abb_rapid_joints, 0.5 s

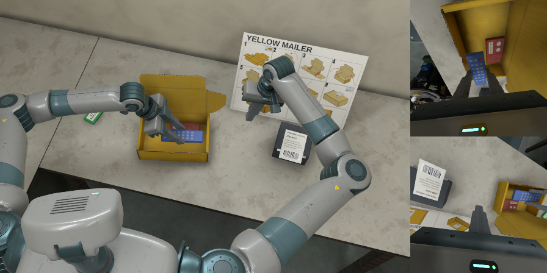R joints 74 44 -70 89 88 -91 36, 657 -259 172, -3 21 -98, -13 97 21, 0. L joints 70 27 -82 105 76 -63 -7, 577 -39 120, 7 -49 -87, 99 13 0, 41. Torso joints 752. Base. Camera -73 -227 1396, 46 7 -89, 17 -99 1
T_ROB_R: MoveAbsJ [73.6,43.7,-69.5,89.1,87.8,-91.5,35.8], vmax, fine, tool0;
T_ROB_R: g_MoveTo 0.0;
T_ROB_L: MoveAbsJ [70.2,27.5,-82.1,105.2,76.0,-63.2,-7.2], vmax, fine, tool0;
T_ROB_L: g_MoveTo 40.9;
Set_torso [752.4];
Set_base [0.0,0.0,0.0];

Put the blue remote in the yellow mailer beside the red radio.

T_ROB_R: MoveAbsJ [73.5,43.7,-69.5,89.0,87.8,-91.4,35.8], vmax, fine, tool0;
T_ROB_L: MoveAbsJ [66.8,27.3,-84.6,102.5,73.1,-59.3,-9.4], vmax, fine, tool0;
T_ROB_L: g_MoveTo 1.0;
Set_base [0.1,0.0,0.0];
